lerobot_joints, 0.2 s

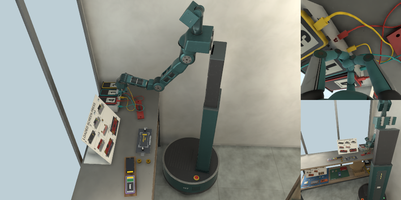R joints -4 30 73 -34 -72 -124, 613 -27 69, 11 -2 -99, -65 75 -9, 12, tips 0 -13 136, -12 -7 124, -14 8 136. Torso joints 772. Base. Camera -140 1567 1646, 22 -69 -69, -96 -26 -5
{"j1.pos": -3.9, "j2.pos": 29.7, "j3.pos": 73.1, "j4.pos": -34.1, "j5.pos": -72.4, "j6.pos": -124.3, "grip.pos": 8, "thumb_x.pos": 0.0, "thumb_y.pos": -13.1, "thumb_z.pos": 136.0, "index_x.pos": -11.9, "index_y.pos": -6.9, "index_z.pos": 123.5, "middle_x.pos": -13.8, "middle_y.pos": 8.0, "middle_z.pos": 136.0, "t1.pos": 772.2, "forward.pos": 0.0, "left.pos": 0.0, "turn_left.pos": 0.0}

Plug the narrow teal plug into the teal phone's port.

{"j1.pos": -3.8, "j2.pos": 29.5, "j3.pos": 73.8, "j4.pos": -34.0, "j5.pos": -72.8, "j6.pos": -124.5, "grip.pos": 8, "thumb_x.pos": 0.0, "thumb_y.pos": -20.1, "thumb_z.pos": 136.0, "index_x.pos": 0.1, "index_y.pos": 0.1, "index_z.pos": 129.5, "middle_x.pos": -19.8, "middle_y.pos": 12.0, "middle_z.pos": 136.0, "t1.pos": 772.2, "forward.pos": -0.2, "left.pos": 0.0, "turn_left.pos": 0.0}
